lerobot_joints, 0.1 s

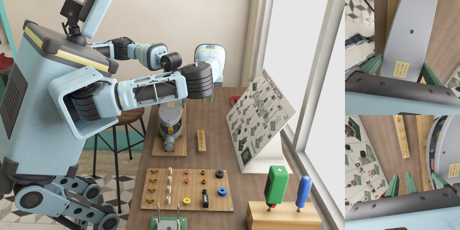R joints 131 33 -100 81 -79 88 -7, 588 -203 150, -2 0 -100, -81 59 1, 20. L joints 117 1 -88 80 -93 91 -49, 489 -69 98, 0 1 -100, 78 -62 0, 100. Torso joints 375. Base. Camera -166 -1051 716, 49 72 -49, 83 -56 0
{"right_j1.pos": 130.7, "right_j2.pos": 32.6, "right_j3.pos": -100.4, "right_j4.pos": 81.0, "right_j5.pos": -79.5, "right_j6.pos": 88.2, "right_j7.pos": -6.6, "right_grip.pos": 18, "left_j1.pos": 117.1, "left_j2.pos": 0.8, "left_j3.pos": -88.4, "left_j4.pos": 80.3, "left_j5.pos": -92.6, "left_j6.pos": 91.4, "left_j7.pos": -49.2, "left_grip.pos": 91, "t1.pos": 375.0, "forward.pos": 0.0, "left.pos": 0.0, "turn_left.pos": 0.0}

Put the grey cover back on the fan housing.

{"right_j1.pos": 130.6, "right_j2.pos": 32.5, "right_j3.pos": -100.4, "right_j4.pos": 80.9, "right_j5.pos": -79.6, "right_j6.pos": 88.1, "right_j7.pos": -6.6, "right_grip.pos": 18, "left_j1.pos": 115.7, "left_j2.pos": 0.2, "left_j3.pos": -89.5, "left_j4.pos": 79.6, "left_j5.pos": -93.7, "left_j6.pos": 90.2, "left_j7.pos": -47.2, "left_grip.pos": 82, "t1.pos": 375.1, "forward.pos": -0.1, "left.pos": -0.1, "turn_left.pos": 0.0}
